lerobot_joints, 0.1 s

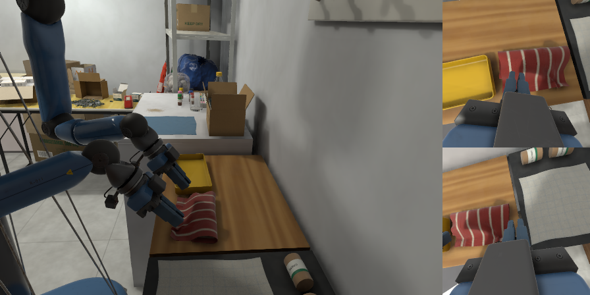R joints -20 -17 124 -15 -65 21, 462 -136 104, 69 0 -72, -1 -100 -1, 8. L joints -29 -10 117 -13 -70 11, 472 56 85, 63 -10 -77, -27 -96 -10, 7. Torso joints 702. Base. Camera 510 -699 540, 8 91 -40, 100 -7 4
{"right_j1.pos": -19.5, "right_j2.pos": -17.4, "right_j3.pos": 124.2, "right_j4.pos": -14.9, "right_j5.pos": -65.5, "right_j6.pos": 21.3, "right_grip.pos": 8, "left_j1.pos": -28.5, "left_j2.pos": -10.1, "left_j3.pos": 116.7, "left_j4.pos": -13.1, "left_j5.pos": -69.5, "left_j6.pos": 11.0, "left_grip.pos": 8, "t1.pos": 702.2, "forward.pos": 0.0, "left.pos": 0.0, "turn_left.pos": 0.0}

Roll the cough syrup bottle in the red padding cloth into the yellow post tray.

{"right_j1.pos": -7.3, "right_j2.pos": -11.5, "right_j3.pos": 127.3, "right_j4.pos": -4.5, "right_j5.pos": -80.0, "right_j6.pos": 7.0, "right_grip.pos": 51, "left_j1.pos": -24.8, "left_j2.pos": -3.6, "left_j3.pos": 113.6, "left_j4.pos": -4.2, "left_j5.pos": -79.1, "left_j6.pos": -10.3, "left_grip.pos": 49, "t1.pos": 702.2, "forward.pos": -0.1, "left.pos": 0.0, "turn_left.pos": 0.0}
